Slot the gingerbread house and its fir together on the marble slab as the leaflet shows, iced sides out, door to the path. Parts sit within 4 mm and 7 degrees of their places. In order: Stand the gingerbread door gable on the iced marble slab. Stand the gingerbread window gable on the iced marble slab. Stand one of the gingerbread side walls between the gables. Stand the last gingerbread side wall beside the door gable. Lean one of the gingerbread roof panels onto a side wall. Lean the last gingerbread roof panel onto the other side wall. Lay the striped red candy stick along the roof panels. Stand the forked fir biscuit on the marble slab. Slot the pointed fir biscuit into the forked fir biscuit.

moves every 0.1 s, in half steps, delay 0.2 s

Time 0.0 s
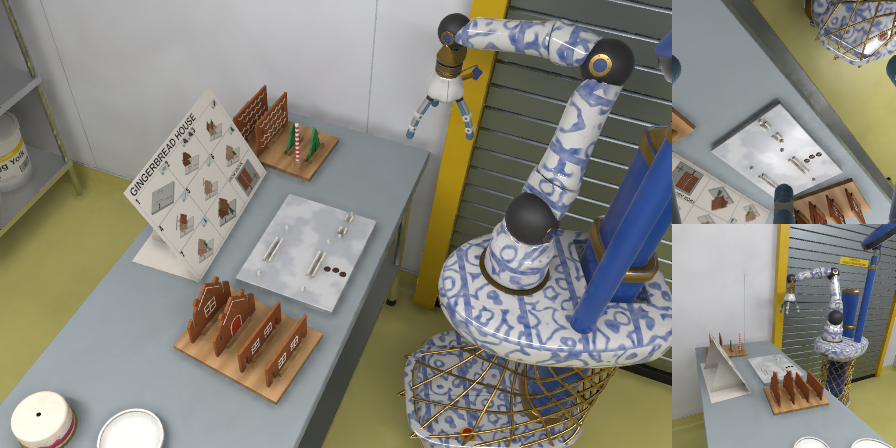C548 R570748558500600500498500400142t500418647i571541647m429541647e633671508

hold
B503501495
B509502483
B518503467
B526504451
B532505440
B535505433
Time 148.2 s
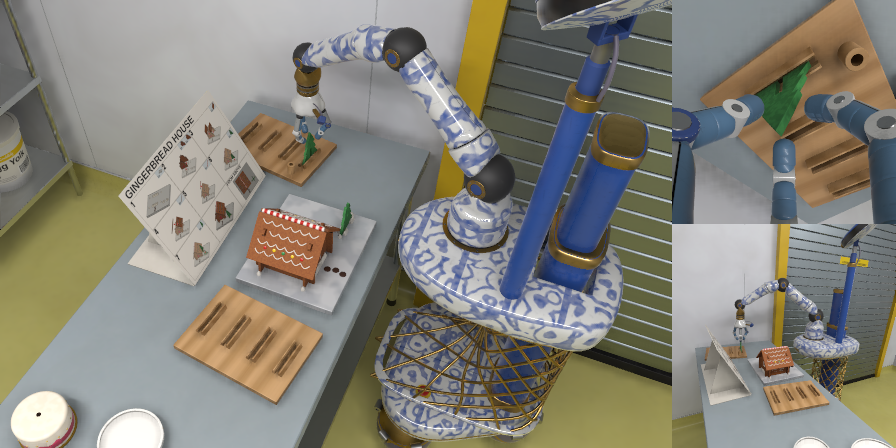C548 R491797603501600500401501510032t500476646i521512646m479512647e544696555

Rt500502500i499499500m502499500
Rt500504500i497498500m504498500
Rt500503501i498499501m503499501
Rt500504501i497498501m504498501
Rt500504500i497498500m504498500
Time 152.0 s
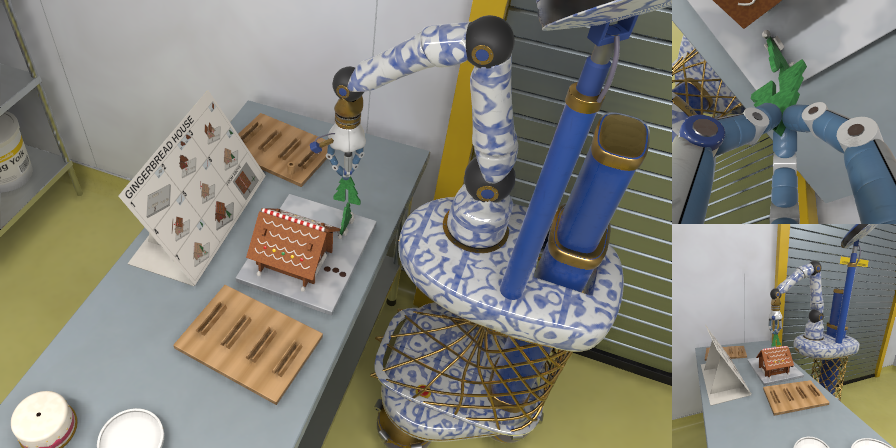C548 R514773539500600495494505600003t500489647i507504646m492506647e576665516

hold
R500500500500500500500
R501504498505502504500
R503508499510502507500i498499499
R503508499512502507500
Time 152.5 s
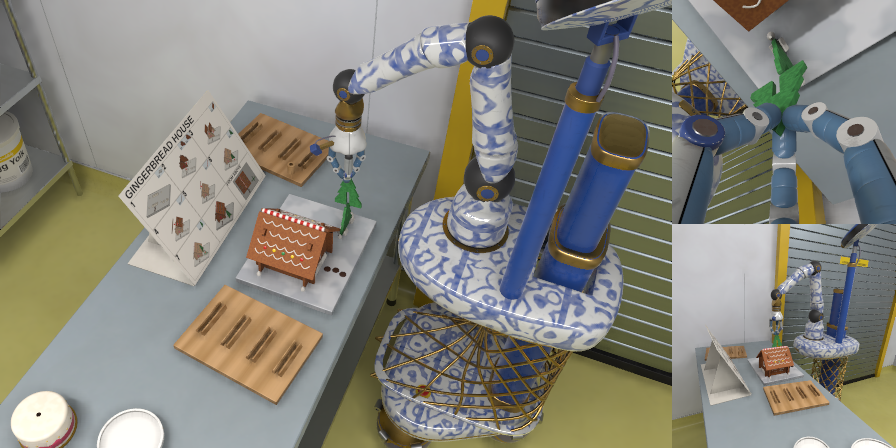C548 R515773538501600494495506600003t500489647i507504646m492505647e577665516

R503510497508502506500
R503510499505500504500
R502510501503500503500
R500510500
R500512500
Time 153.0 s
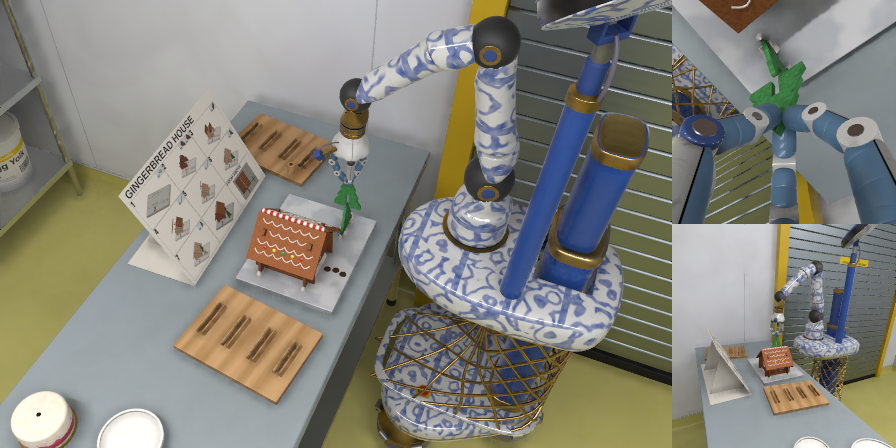C548 R515776538496600502496498600003t500489647i507504646m492505647e579665514

R500512500
R502512501
R500510500
R500510500
R500510500
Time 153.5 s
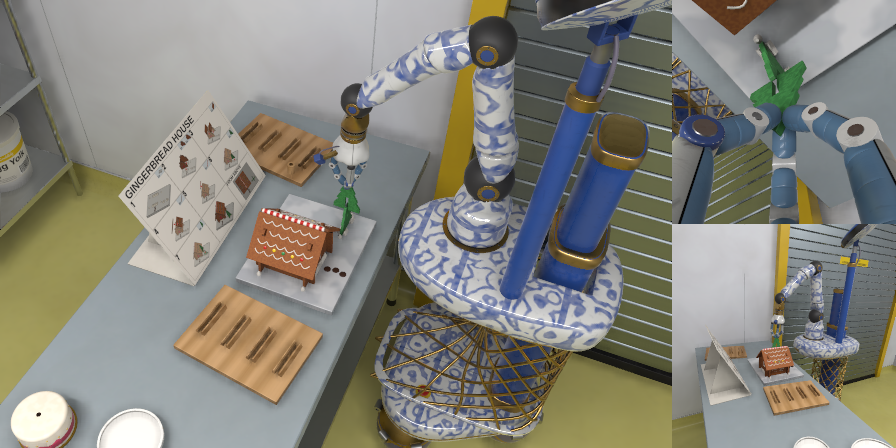C548 R515779538495600502496497600003t500489647i507504646m492505647e578665515

R500512500
R500512500
R502512501
R502510501
R500510500
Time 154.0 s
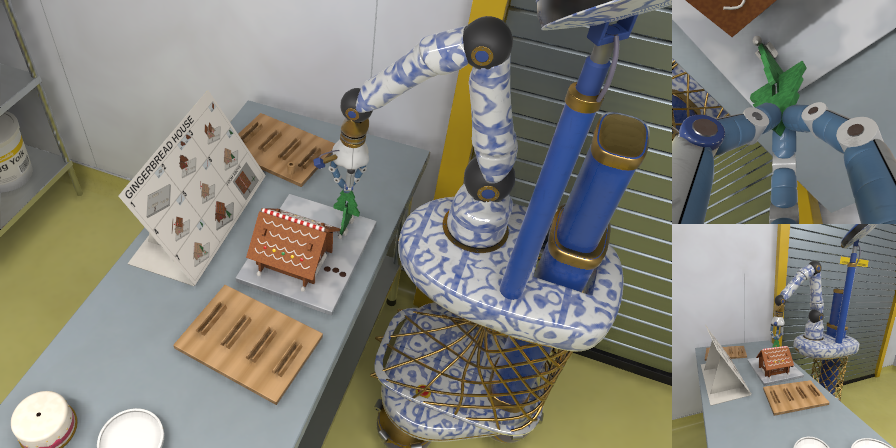C548 R515782538495600502496497600003t500489647i507504646m492505647e576666515

R501510498
R501510498
R500510500
R499512502
R500512500
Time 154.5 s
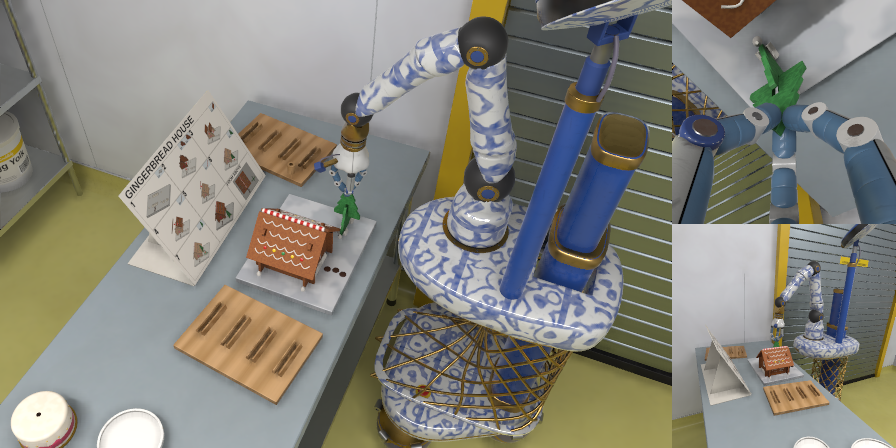C548 R515785538495600502496497600003t500489647i507504646m492505647e574666516

R500510500
R500510500
R500512500
R501512498
R500510500t499507497i499499500
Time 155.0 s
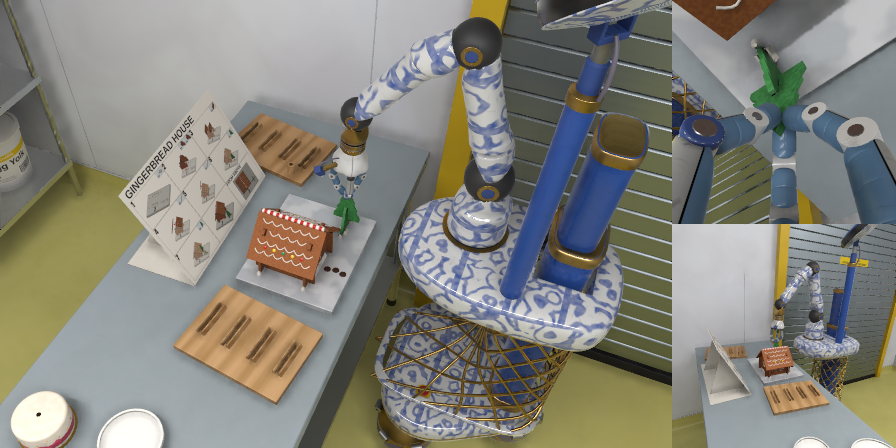C548 R515788538495600502496497600003t500489647i507504646m492505647e571667516

R500510500
R500510500
R502512501t499506497i499499499m506493496
R502512501t500505498m505494497
R500510500
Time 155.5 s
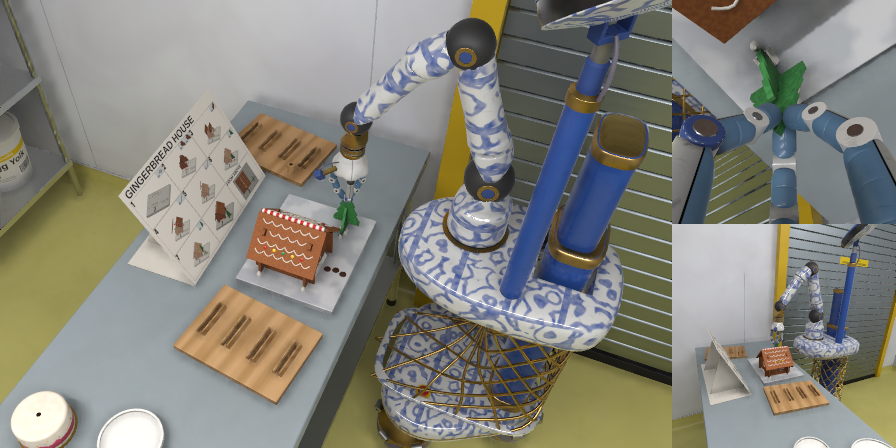C548 R515791538495600502496497600003t500489647i508504646m492505647e569667517

R500510500
R500510500t500506497m506494496
R500510500
R500510500
R500510500
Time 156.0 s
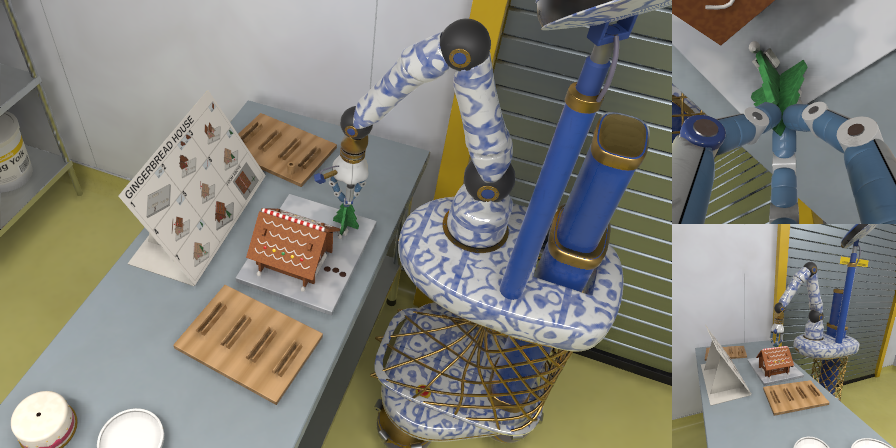C548 R515794538495600502496497600004t500489647i508504646m491505647e566668517

R500510500
R500500500i499500499
hold
Rm505493496
hold
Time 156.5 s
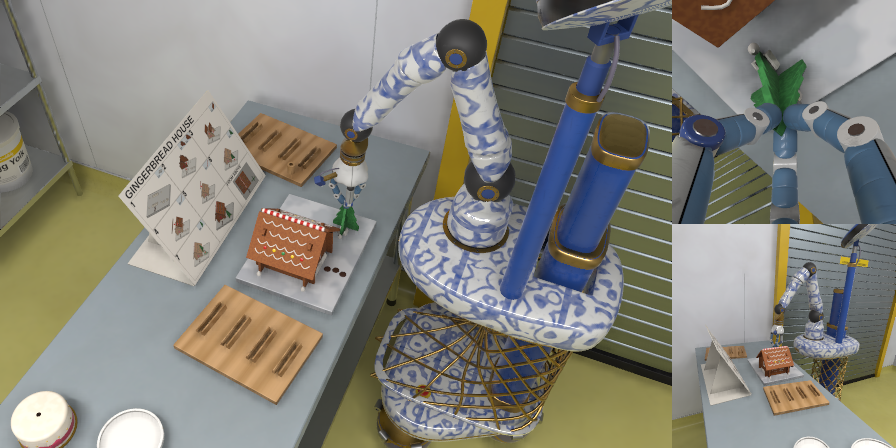C548 R515796538495600502496497600003t500489647i508504646m492506647e565669518

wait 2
Rm505493497
Rt500502499i499500500m502497499
Rt500499500i501500500m499500500
Rt500499500i501501500m499501500
Rt500498500i502501500m498501500
Rt500498500i503502500m498501500
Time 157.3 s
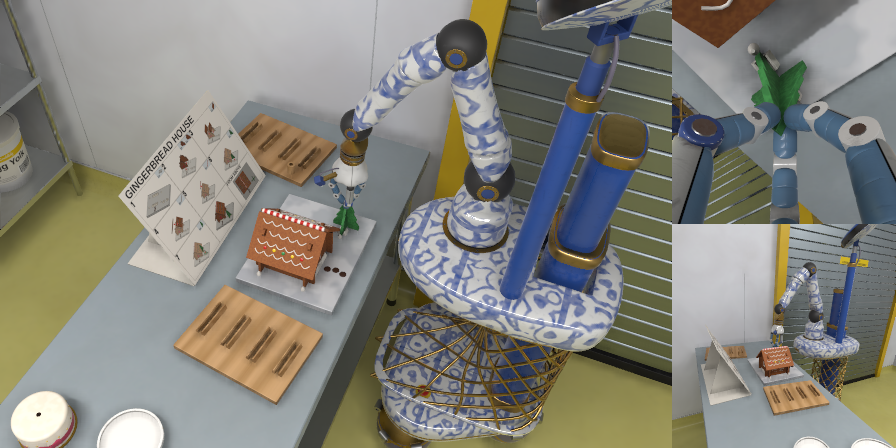C548 R515796538495600502496497600005t500488647i508504646m491506647e565669518

Rt500496500i504502500m496502500
Rt500492500i507504501m490505500
Rt500494500i507504501m489505500
Rm490505500
Rm497501500
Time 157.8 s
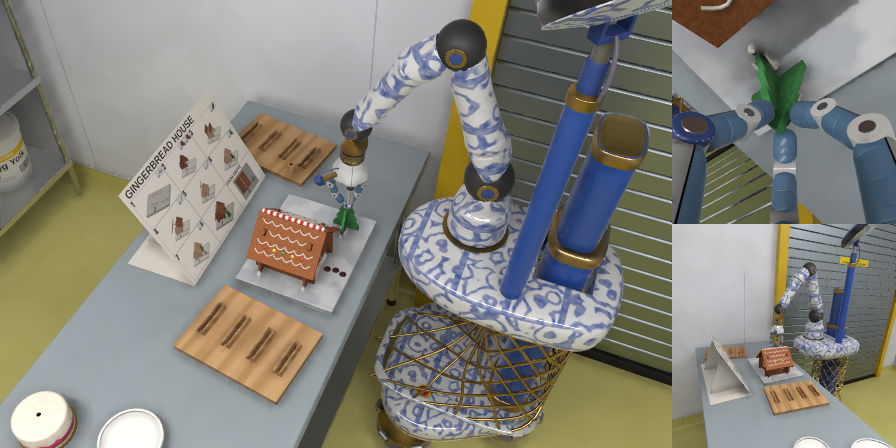C548 R515796538495600502496497600018t500482647i513507646m486509646e565669518

Rm501499500
Ri501501500
Rm502499500
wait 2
R503476499
R505452498t500497500i502501500m498501500
R513432495t500492500i507504500m493504500
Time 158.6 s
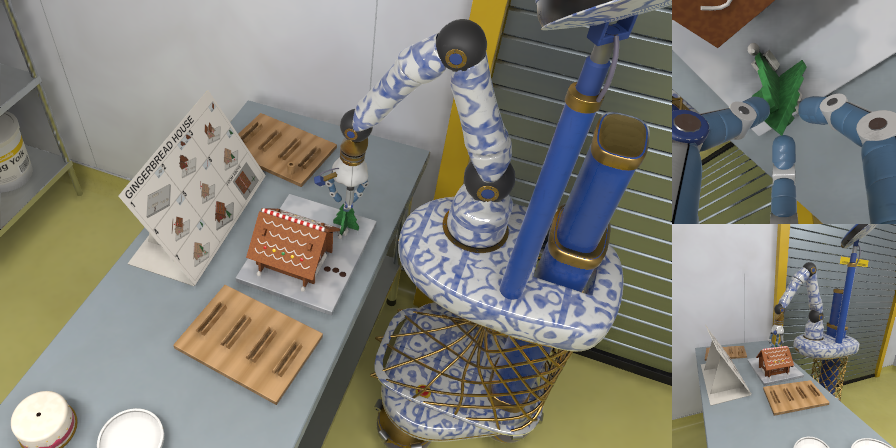C548 R515796538495600502496497600025t500480647i518510647m482510646e565669518

R521422492t500487500i511507500m489507500
R536418487t500483499i515509500m485509500
R546420483t500482499i516509500m484509500
R552424481t500488500
R550430480
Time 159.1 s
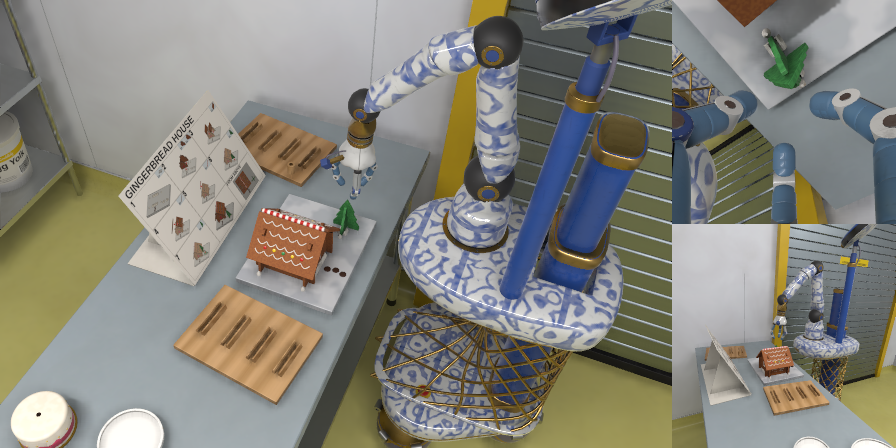C548 R520779536494600503496497600048t500467647i527516647m473516647e583664513

R541446485
R528462490
R513480495
hold
R500500500
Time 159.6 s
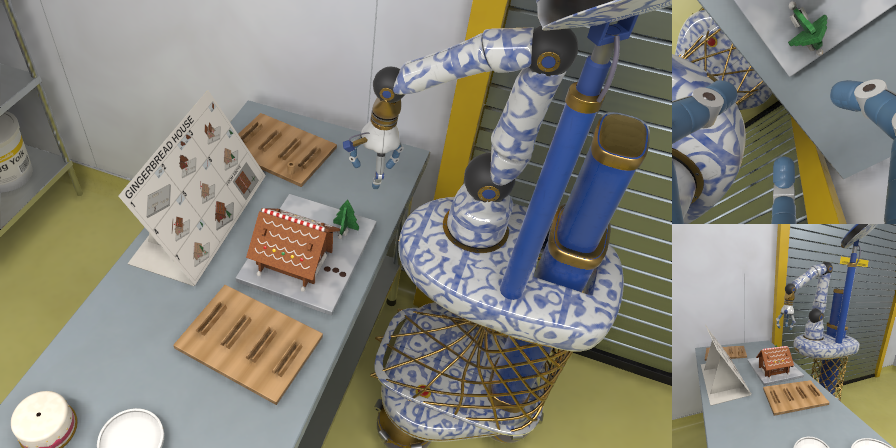C548 R531763532494600503496497600073t500455647i539522647m461522646e605665509

hold
hold
hold
hold
hold
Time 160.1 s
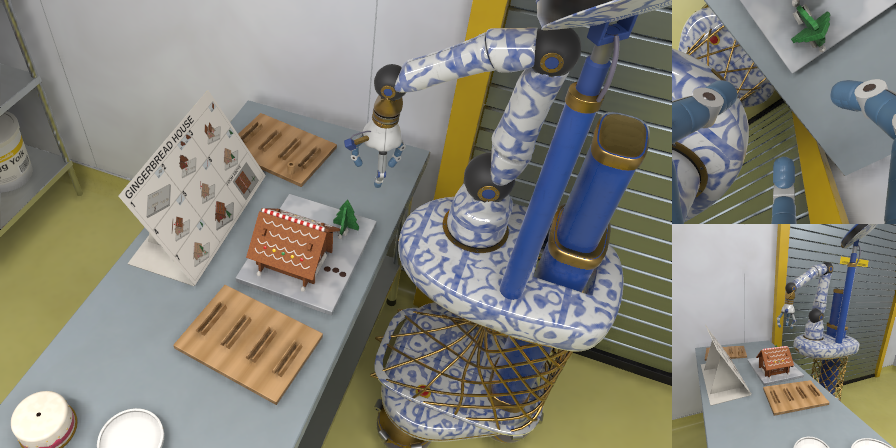C548 R532762532495600502496497600073t500455647i539522647m461522646e606665509

hold
hold
hold
hold
hold
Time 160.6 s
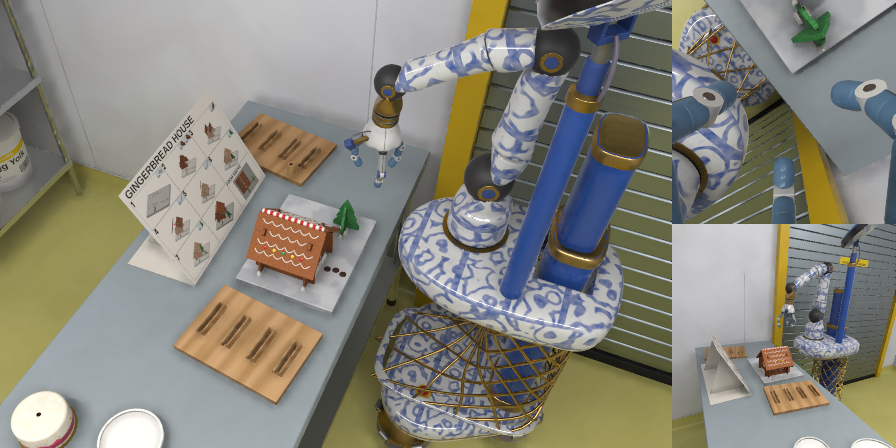C548 R532762532495600502496497600073t500455647i539522647m461522646e606665509

done
